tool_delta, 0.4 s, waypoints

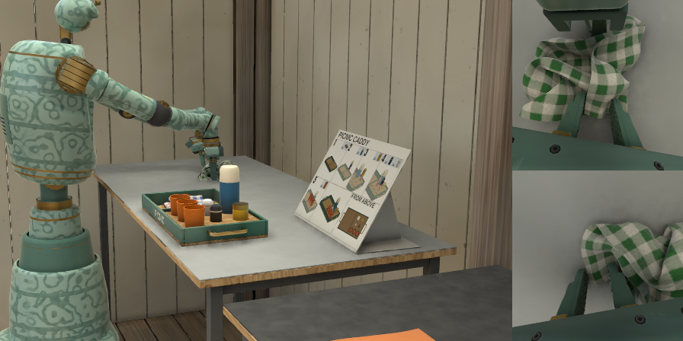R -162 542 2714, 7 100 2, -15 -1 99, 28. L -183 529 2829, 21 91 -36, -97 24 4, 33. Base. Camera 556, 0 19 98, 100 0 0

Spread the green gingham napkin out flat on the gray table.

R500499502500500500491 L500498500500500500488 B500501500
